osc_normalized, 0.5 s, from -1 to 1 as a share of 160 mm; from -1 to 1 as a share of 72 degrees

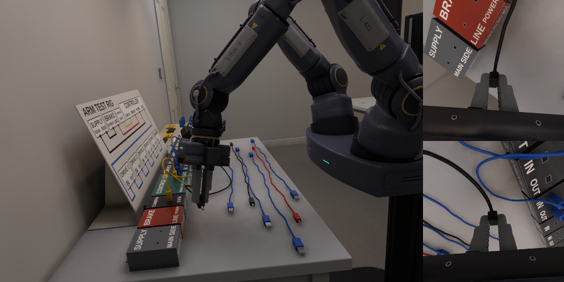R 519 -214 94, 12 -38 -92, 88 -39 28, 12. L 544 250 102, 20 25 -95, -85 -44 -29, 12. Base. Camera 505 812 371, 0 -97 -25, -99 2 -10

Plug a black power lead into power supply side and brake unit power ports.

[0.120, 0.723, 0.177, 0.225, -0.216, -0.219, 1.00, 0.098, 0.172, 0.251, -0.255, -0.255, 0.253, 1.00, 0.000, 0.000, 0.000]
